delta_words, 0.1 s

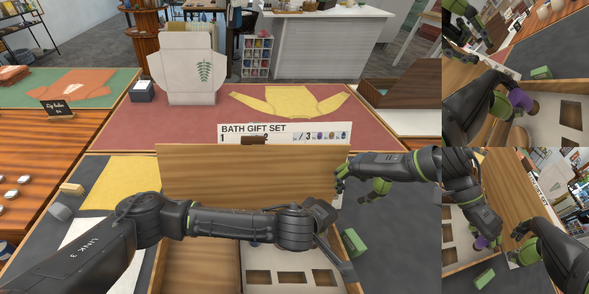R 308 408 276, -1 100 1, -70 -1 71, 30, tips 15 24 124, 24 70 126, 6 69 125, -10 40 66, -21 39 59. L 258 531 247, 18 97 14, -77 23 -59, 38, tips 15 -19 124, 23 -72 126, 6 -71 125, -10 -43 56, -22 -42 51. Base. Head 0 43. Camera 640, 0 68 73, 100 0 0

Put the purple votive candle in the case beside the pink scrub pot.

R right 0 open 1t500499500i500500500m500500500r500500500l500501499 L down 1 tipaway 0 close 15t501478495i499511498m500510497r500500500l501500500 B500500500
